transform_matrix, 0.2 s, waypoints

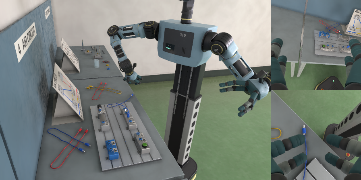R 157 -286 976, -59 -17 -79, -28 96 1, 30, tips 19 -23 109, 19 23 109, -19 23 109, -19 -23 109. L 374 433 1217, 68 -59 -44, -52 -81 28, 112, tips 19 66 131, 19 -66 131, -19 -66 131, -19 66 131. Base. Camera 1145 614 1586, -66 -60 -45, -68 73 4
right matrix: -0.756 -0.280 -0.592 0.157 -0.226 0.960 -0.165 -0.286 0.615 0.009 -0.789 0.976; gripper: 0.030; thumb: 0.019 -0.023 0.109; index: 0.019 0.023 0.109; middle: -0.019 0.023 0.109; ring: -0.019 -0.023 0.109
left matrix: 0.519 -0.517 0.681 0.374 -0.032 -0.808 -0.589 0.433 0.854 0.284 -0.435 1.217; gripper: 0.112; thumb: 0.019 0.066 0.131; index: 0.019 -0.066 0.131; middle: -0.019 -0.066 0.131; ring: -0.019 0.066 0.131
base: 0.000 0.000 0.000

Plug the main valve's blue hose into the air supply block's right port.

right matrix: -0.626 -0.328 -0.707 0.127 -0.221 0.945 -0.243 -0.331 0.748 0.004 -0.664 0.930
left matrix: 0.518 -0.517 0.682 0.374 -0.032 -0.808 -0.588 0.432 0.855 0.283 -0.435 1.217
